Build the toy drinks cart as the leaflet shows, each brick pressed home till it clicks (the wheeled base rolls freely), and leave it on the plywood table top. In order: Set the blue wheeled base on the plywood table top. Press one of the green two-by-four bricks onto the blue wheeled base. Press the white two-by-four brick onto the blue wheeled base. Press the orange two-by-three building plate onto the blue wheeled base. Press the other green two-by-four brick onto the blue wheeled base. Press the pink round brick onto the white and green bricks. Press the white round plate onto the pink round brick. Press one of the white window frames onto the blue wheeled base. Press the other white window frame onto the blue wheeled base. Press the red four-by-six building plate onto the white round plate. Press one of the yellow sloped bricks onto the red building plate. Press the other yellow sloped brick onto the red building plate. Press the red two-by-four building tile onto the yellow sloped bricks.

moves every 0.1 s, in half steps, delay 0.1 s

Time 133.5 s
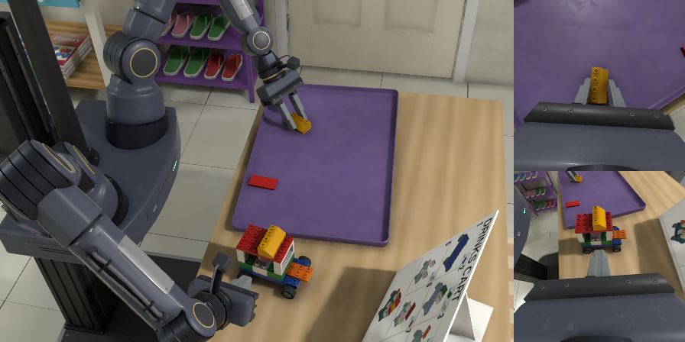C545 R476742427533557575592500460000e407657413 L506768563540582459429500429031e448656618

hold
hold
hold
L498504500500500500519
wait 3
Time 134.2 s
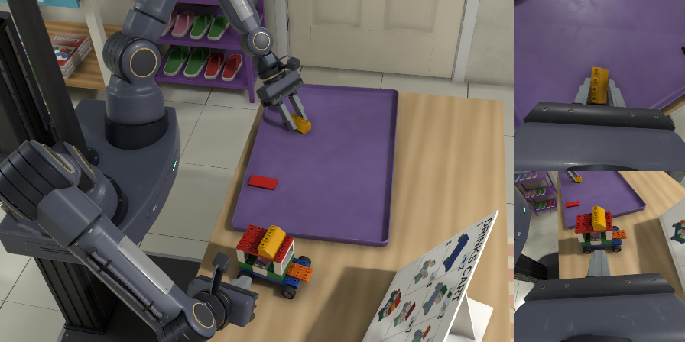C545 R476742426533557575592500460000e407657413 L506768563540582459429500429033e448657618

hold
hold
L500490502500500500532
L500470502
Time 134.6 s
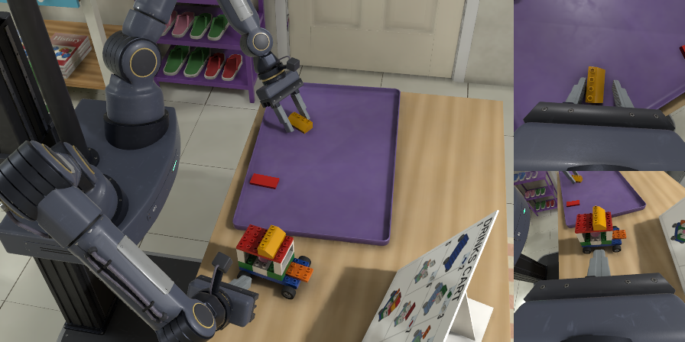C545 R476742426533557575592500460000e407657413 L506768563541582459429500429050e448657618

L500458502500492500500
L498464502497480496500
L500474502497470494500
L503482504497464494500
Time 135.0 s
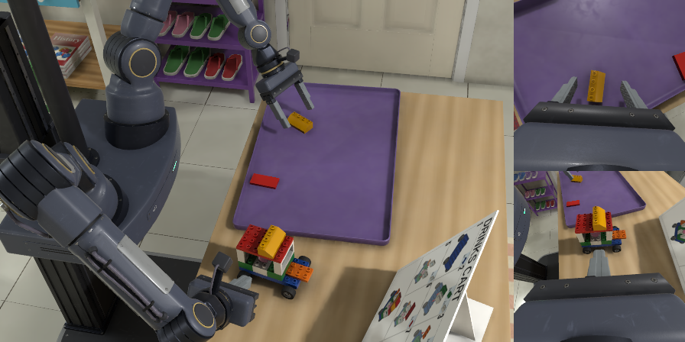C545 R476742426533557575592500460000e407657413 L506762563544581462434500425082e444651614

L505486503495462495500
L503488506495464495500
L501486504497464492500
L501486504499462492500
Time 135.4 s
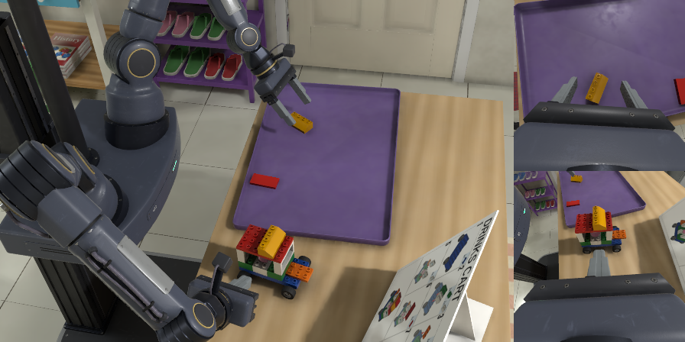C545 R476742426533557575592500460000e407657413 L507758564556578473457500410082e442648611

L501488504499462494500
L501488504499464494500
L498488502499464492500
L498488502499464492500
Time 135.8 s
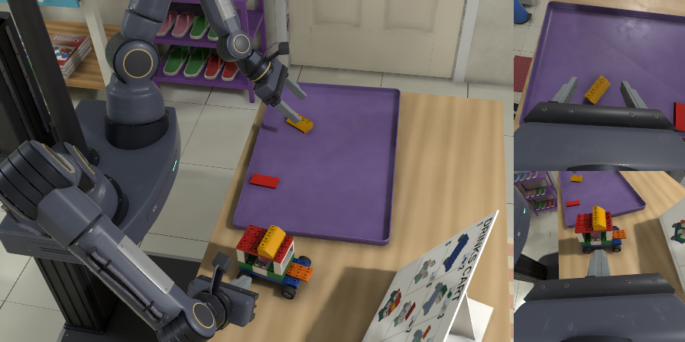C545 R476742426533557575592500460000e407657413 L508756564565575489484500401082e445647607

L498488500501462494500
L498488500501462494500
L498492500501464492500
L498494500503464491500
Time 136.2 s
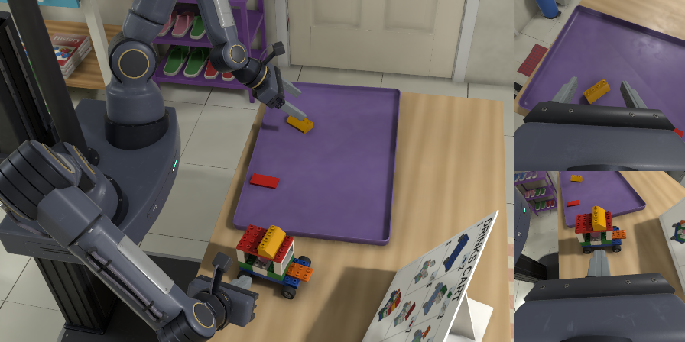C545 R476742426533557575592500460000e407657413 L508753564570571508512500401082e451648602

L498496498503464493500
L496502499503464493500
L494506501503462493500
L494508503503462493500
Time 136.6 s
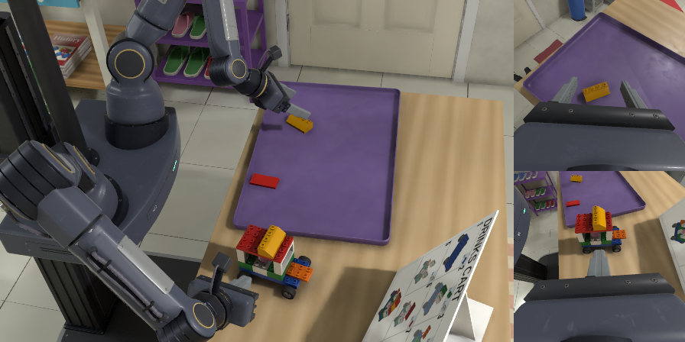C545 R476742426533557575592500460000e407657413 L507753564568567528538500408082e460652596

L497508505503464493500
L495508505505466495500
L495508505505470495500
L494510503503478495500
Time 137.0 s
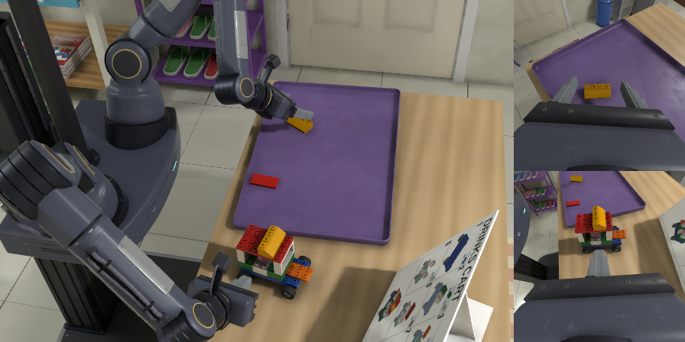C545 R476742426533557575592500460000e407656413 L506755564561563548562500422082e470658587

L496508503502486498500
L498502502
hold
hold
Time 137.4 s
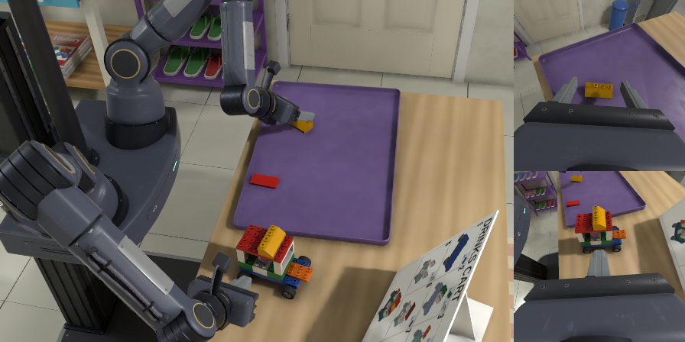C545 R476742426533557575592500460000e407656413 L506756565556561556571500429082e474661583

hold
L505510505
L510524509498502500500
L507538507
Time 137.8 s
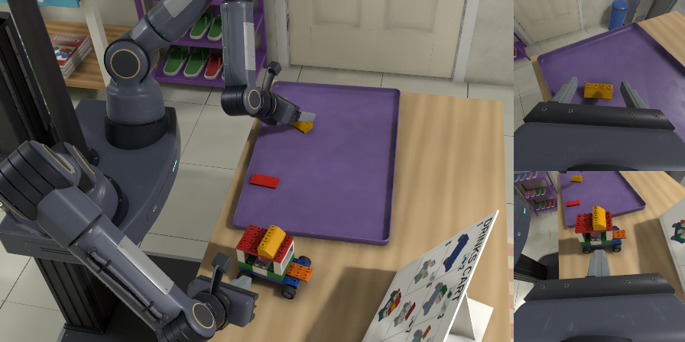C545 R476742426533557575592500460000e407657413 L507758565556562556570500429082e474662583

L501542504
L498536500
L498526500
L498512502
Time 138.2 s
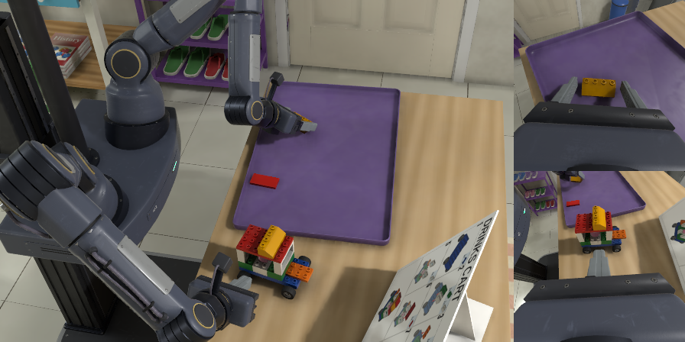C545 R476742426533557575592500460000e407657413 L508766566556562555570500429082e479668582

hold
hold
L498500500500500500460
L498500500500500500460
L498498502500500500460
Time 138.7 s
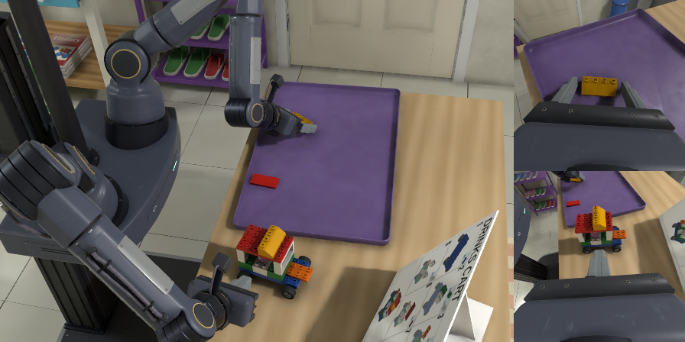C545 R476742426533557575592500460000e407656413 L507767566556562555570500429082e480669581

L498498502500500500460
L498500500500500500460
L498500500500500500490
L498496502500500500490
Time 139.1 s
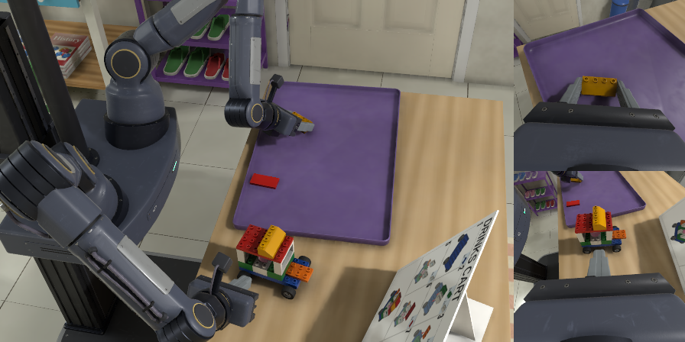C545 R476742426533557575592500460000e407657413 L507767566556562555570500429063e480669581

L498478500500500500490
L497456494500502500500
L493438473500510500500
L489430447500518500500
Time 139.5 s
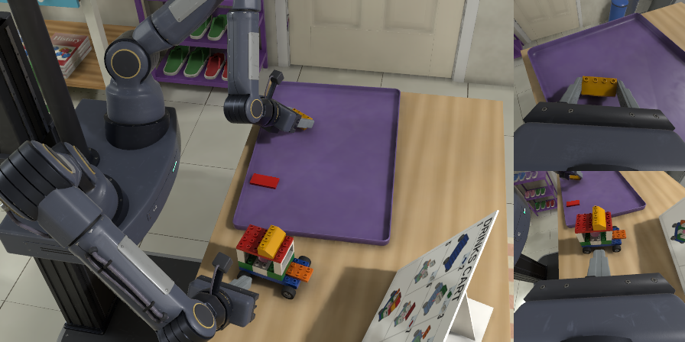C545 R477742426533557575592500460000e407657413 L507762565556562555570500428063e477665582

L483432422500526498500
L478444406500532500500
L477454398500536500500
L479462396500536500500
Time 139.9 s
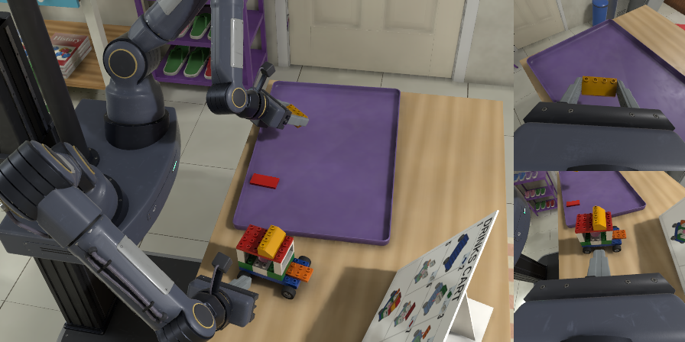C545 R476742426533557575592500460000e407657413 L504749549566562543555500417063e470656578

L477468396500536500500e498494464
L476470392498536500500e500498464
L474472395498534498500e499500460
L474476393500536500500
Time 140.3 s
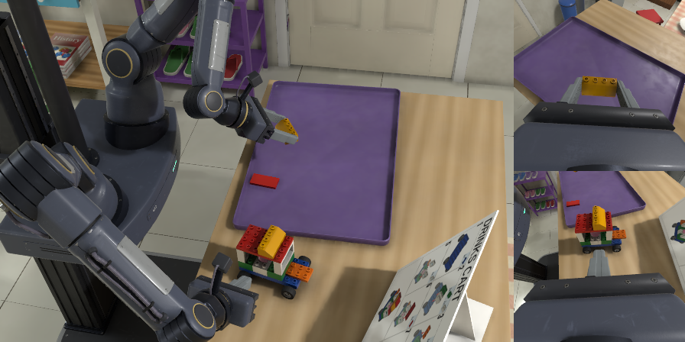C545 R476742426533557575592500460000e407656413 L499741526575562524531500405063e468654570

L474480393500536500500
L472480391498536500500
L472482391498536500500
L471482389500536500500
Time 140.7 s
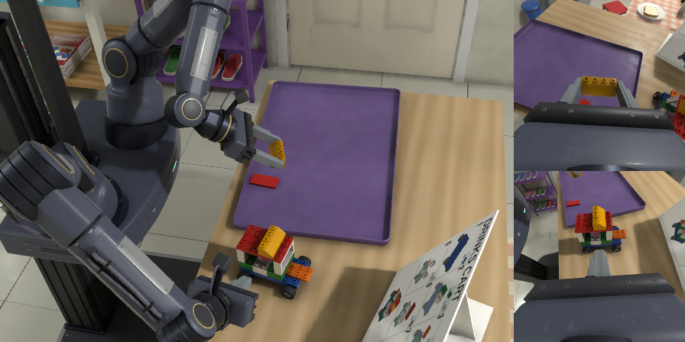C545 R476742426533557575592500460000e407657413 L493737502578562504505500400063e468654559

L469486390500536498500e505516455
L469488388498538498500e507520456
L470492391498536500500
L470496393500534500500
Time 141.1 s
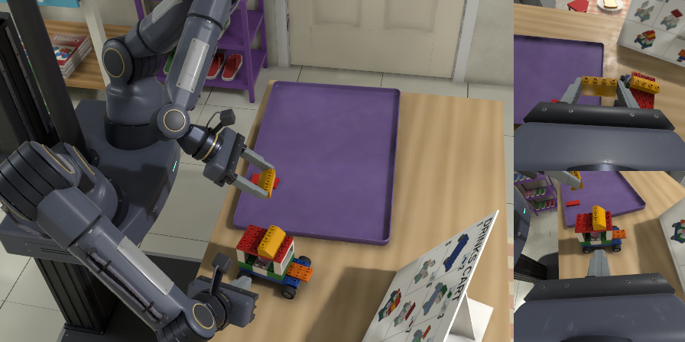C545 R476742426533557575592500460000e407657413 L487734477577562482477500403063e468657549

L471508401500526500500
L476522417498518500500
L487534456498510500500
L496538488
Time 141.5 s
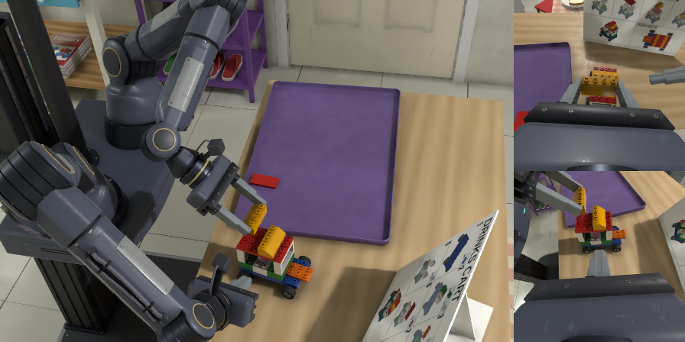C545 R476743426533557575592500460000e407656413 L481736455572562468459501409063e467662537

L499524504
L499508504
hold
hold
